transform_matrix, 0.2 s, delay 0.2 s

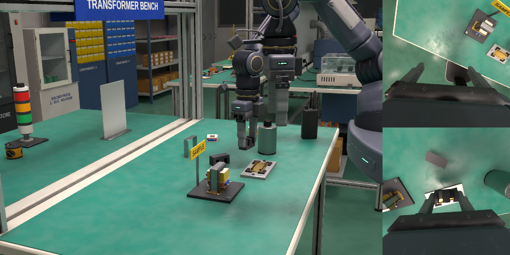R 468 -79 83, 0 0 -100, -54 -84 0, 56. L 438 264 238, 0 0 -100, 0 -100 0, 110. Base. Camera 569 1132 429, 5 -97 -24, -100 -4 -2
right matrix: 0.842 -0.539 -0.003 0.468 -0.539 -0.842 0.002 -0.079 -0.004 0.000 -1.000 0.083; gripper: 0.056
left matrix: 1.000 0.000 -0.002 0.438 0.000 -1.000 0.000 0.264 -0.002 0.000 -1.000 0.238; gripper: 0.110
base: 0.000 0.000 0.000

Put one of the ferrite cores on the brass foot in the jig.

right matrix: 0.934 -0.358 -0.004 0.435 -0.358 -0.934 -0.002 -0.051 -0.003 0.003 -1.000 0.060; gripper: 0.046
left matrix: 1.000 0.000 -0.001 0.438 0.000 -1.000 0.000 0.265 -0.001 0.000 -1.000 0.238
